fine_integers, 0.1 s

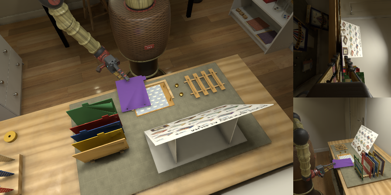R 380 -187 23, 92 40 0, 0 0 100, 15. Base. Camera 1005 -221 831, -51 11 -85, 28 96 -4
37986,-18667,2265,9847,15025,15037,1501,0,0,0

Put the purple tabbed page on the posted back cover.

38497,-18439,2310,9856,15018,15036,1499,-9,22,-1
